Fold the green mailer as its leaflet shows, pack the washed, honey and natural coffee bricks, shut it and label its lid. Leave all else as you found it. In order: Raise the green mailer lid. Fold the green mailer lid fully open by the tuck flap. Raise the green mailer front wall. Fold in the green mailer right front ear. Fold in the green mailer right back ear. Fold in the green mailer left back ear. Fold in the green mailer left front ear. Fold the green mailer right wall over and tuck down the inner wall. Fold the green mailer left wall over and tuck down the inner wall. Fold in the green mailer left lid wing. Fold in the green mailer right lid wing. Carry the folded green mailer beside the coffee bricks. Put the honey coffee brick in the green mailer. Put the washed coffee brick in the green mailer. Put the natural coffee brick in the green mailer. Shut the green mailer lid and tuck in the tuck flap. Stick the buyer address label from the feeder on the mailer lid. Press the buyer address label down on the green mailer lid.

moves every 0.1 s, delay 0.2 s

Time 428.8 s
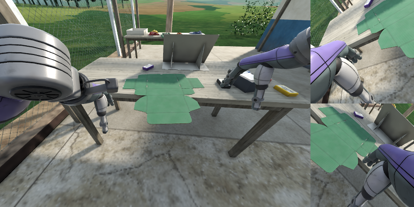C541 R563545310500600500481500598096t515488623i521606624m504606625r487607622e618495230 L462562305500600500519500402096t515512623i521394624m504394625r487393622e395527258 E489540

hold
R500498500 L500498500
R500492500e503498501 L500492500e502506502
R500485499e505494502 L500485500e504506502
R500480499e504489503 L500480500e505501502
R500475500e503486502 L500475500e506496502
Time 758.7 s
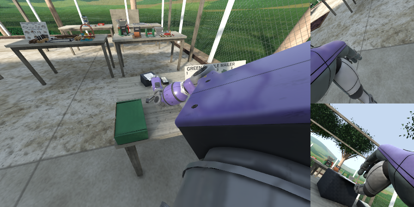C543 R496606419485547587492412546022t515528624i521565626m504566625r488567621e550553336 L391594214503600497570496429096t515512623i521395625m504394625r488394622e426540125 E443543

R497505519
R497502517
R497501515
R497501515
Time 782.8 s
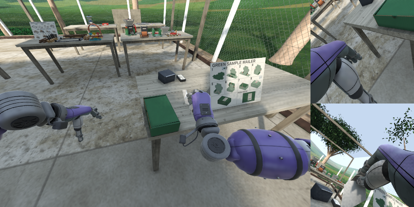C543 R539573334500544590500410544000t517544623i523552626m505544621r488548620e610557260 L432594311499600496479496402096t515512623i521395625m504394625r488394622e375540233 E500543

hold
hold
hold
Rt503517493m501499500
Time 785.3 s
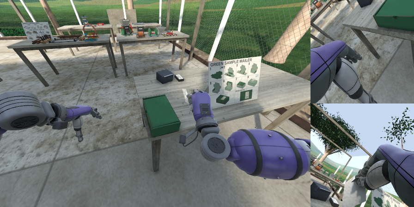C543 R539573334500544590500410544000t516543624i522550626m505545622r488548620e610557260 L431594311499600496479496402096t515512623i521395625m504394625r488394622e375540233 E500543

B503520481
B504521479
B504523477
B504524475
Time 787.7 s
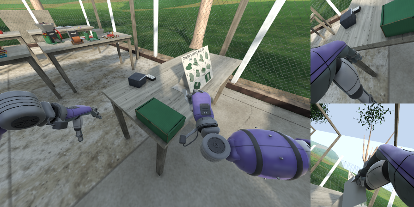C543 R539573334500544590500410544000t516543624i522550626m505545622r488548620e610557260 L432594311499600496479496402096t515512623i521395625m504394625r488394622e376540233 E500543

B507542458
B508542459
B508541459
B508540460
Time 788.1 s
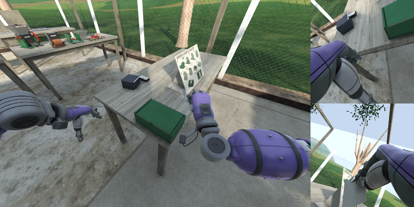C543 R539573334500544590500410544000t516543624i522550626m505545622r488548620e610557260 L432594311499600496479496402096t515512623i521395625m504394625r488394622e375540233 E500543

B507541460
B507540461
B507539461
B507538461
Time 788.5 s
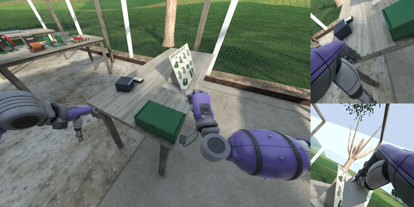C543 R539573334500544590500410544000t516543624i522550626m505545622r488548620e610557260 L432594311499600496479496402096t515512623i521395625m504394625r488394622e375540233 E500543

B507538462
B507537463
B507537464
B506535465
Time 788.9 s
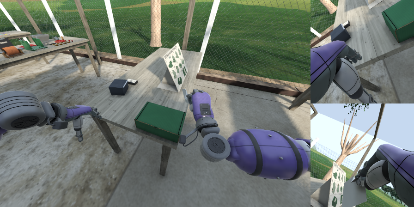C543 R539573334500544590500410544000t516543624i522550626m505545622r488548620e610557260 L432594311499600496479496402096t515512623i521395625m504394625r488394622e376540233 E500543

B506534466
B506533466
B505532469
B505531470
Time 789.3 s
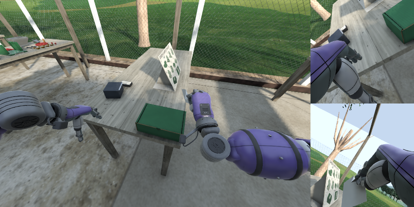C543 R539573334500544590500410544000t516543624i522550626m505545622r488548620e610557260 L432594311499600496479496402096t515512623i521395625m504394625r488394622e375540233 E500543

B505530470
B505529471
B505527473
B505525475
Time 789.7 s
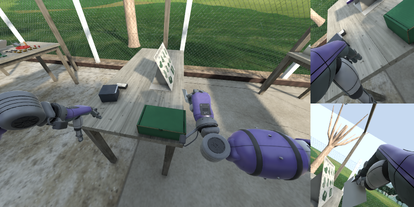C543 R539573334500544590500410544000t516543624i522550626m505545622r488548620e610557261 L432594311499600496479496402096t515512623i521395625m504394625r488394622e376540233 E500543

B504523477
B503522478
B503521480
B503519482
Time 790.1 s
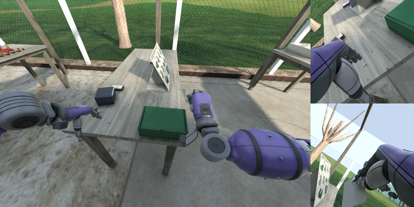C543 R539573334500544590500410544000t516543624i522550626m505545622r488548620e610557260 L432594311499600496479496402096t515512623i521395625m504394625r488394622e376540233 E500543

B503517483
B502515485
B502513487
B502511489
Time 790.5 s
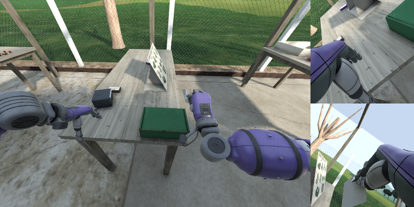C543 R539573334500544590500410544000t516543624i522550626m505545622r488548620e610557260 L432594311499600496479496402096t515512623i521395625m504394625r488394622e376540233 E500543

B502509490
B501508492
B501506495
B500504497
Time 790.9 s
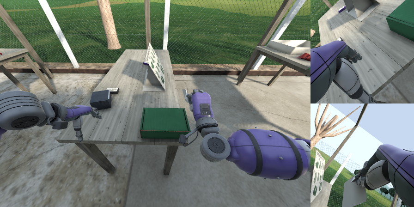C543 R539573334500544590500410544000t516543624i522550626m505545622r488548620e610557260 L432594311499600496479496402096t515512623i521395625m504394625r488394622e376540233 E500543

hold
hold
hold
hold
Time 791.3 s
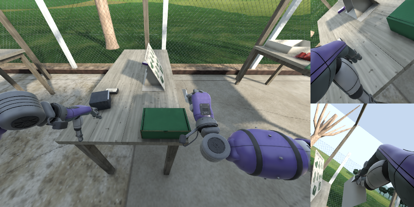C543 R539573334500544590500410544000t516543624i522550626m505545622r488548620e610557260 L432594311499600496479496402096t515512623i521395625m504394625r488394622e376540233 E500543

hold
hold
hold
hold
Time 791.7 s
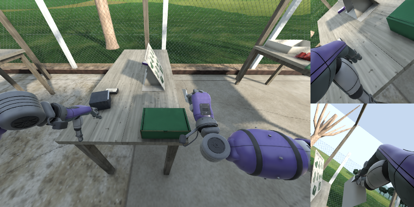C543 R539573334500544590500410544000t516543624i522550626m505545622r488548620e610557260 L432594311499600496479496402096t515512623i521395625m504394625r488394622e376540233 E500543

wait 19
Rt505518492m500501500
hold
hold
hold
hold
hold
